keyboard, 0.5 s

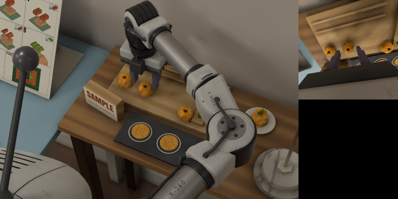R -38 1002 835, 0 100 0, 89 0 -45, 50. Camera 1840, -2 79 61, 100 3 0

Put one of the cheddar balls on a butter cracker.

> f26 x9
